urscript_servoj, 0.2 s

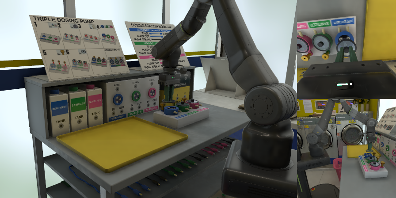R joints 28 42 79 1 58 -8, 500 -311 128, 1 0 -100, 36 93 1, 16. Torso joints 468. Base. Camera 93 826 418, 40 -88 -24, -91 -42 1
servoj([0.4961, 0.7325, 1.3817, 0.0095, 1.0192, -0.1338])
rq_move(217)
set_torso([0.468])
set_base([0.000, 0.000, 0.0000])

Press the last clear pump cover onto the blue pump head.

servoj([0.5076, 0.7336, 1.3942, 0.0050, 1.0071, -0.1426])
rq_move(238)
set_base([0.000, 0.000, -0.0001])
